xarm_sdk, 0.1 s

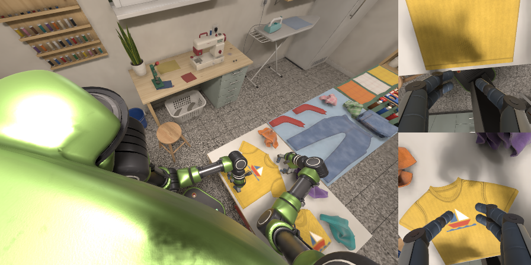R 551 -299 952, 0 0 -100, -67 -75 0, 40, tips 0 -29 146, 12 27 147, -12 27 147. L 306 -78 941, 0 1 -100, -67 -74 0, 39, tips 0 29 146, 12 -28 147, -12 -28 147. Base. Head 31 61. Camera 91 32 1794, 42 25 -87, 51 -86 0
right.set_servo_cartesian([550.8, -298.9, 952.4, -179.9, 0.1, -41.8])
right.set_gripper_position(267)
right.move_thumb(0.0, -29.3, 145.6)
right.move_index(11.5, 27.5, 146.6)
right.move_middle(-11.5, 27.5, 146.6)
left.set_servo_cartesian([305.5, -77.6, 941.4, -179.8, 0.3, -41.9])
left.set_gripper_position(264)
left.move_thumb(0.0, 28.6, 145.6)
left.move_index(11.5, -27.7, 146.5)
left.move_middle(-11.5, -27.7, 146.5)
base.move(0.0, 0.0, 0.0)
head.move(30.7, 60.8)

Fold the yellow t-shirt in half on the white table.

right.set_servo_cartesian([550.5, -298.9, 952.5, -179.8, 0.0, -41.8])
right.set_gripper_position(270)
right.move_thumb(0.0, -28.8, 145.9)
right.move_index(11.5, 27.8, 146.7)
right.move_middle(-11.5, 27.8, 146.7)
left.set_servo_cartesian([305.4, -77.5, 941.5, -179.7, 0.2, -41.9])
left.set_gripper_position(267)
left.move_thumb(0.0, 28.9, 145.7)
left.move_index(11.5, -28.0, 147.0)
left.move_middle(-11.5, -28.0, 147.0)
base.move(15.2, -4.3, 5.0)
